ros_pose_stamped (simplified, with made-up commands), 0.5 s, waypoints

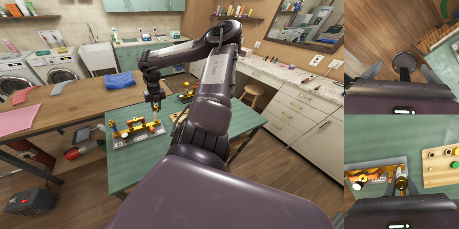R 346 -541 163, 0 0 -100, -77 -64 0, 29. L 470 100 334, 0 0 -100, 0 -100 0, 110. Base. Head -70 44. Camera 83 -80 615, 24 -68 -69, -94 -34 0
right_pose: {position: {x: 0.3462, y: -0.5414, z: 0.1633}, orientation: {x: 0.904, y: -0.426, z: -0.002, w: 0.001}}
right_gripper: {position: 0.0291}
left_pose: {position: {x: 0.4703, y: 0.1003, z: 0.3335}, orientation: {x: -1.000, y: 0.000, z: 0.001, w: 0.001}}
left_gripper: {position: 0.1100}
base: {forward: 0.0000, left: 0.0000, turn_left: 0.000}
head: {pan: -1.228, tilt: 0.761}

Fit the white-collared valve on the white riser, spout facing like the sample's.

right_pose: {position: {x: 0.3569, y: -0.5362, z: 0.1602}, orientation: {x: 0.903, y: -0.430, z: 0.000, w: -0.002}}
right_gripper: {position: 0.0000}
left_pose: {position: {x: 0.4694, y: 0.0999, z: 0.3340}, orientation: {x: -1.000, y: 0.000, z: 0.001, w: 0.000}}
base: {forward: -0.0001, left: -0.0001, turn_left: 0.000}
